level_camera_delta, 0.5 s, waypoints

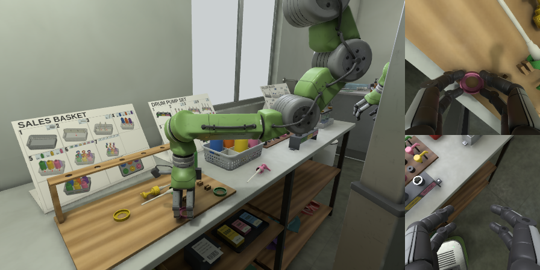R 821 254 1086, 1 88 47, 100 0 -3, 64, tips 19 -40 146, 18 40 146, -18 40 146, -18 -40 146. L -52 412 550, 0 100 0, 2 0 100, 24, tips 19 19 146, 18 -21 146, -18 -24 146, -18 22 146. Base. Camera 1276, 0 31 95, 100 0 0

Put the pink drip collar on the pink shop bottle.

R499500500500500500501t500500500i500500500m500501500r500499500 L485446503500504500485t499497499i500508498m500510497r500491498 B500500500
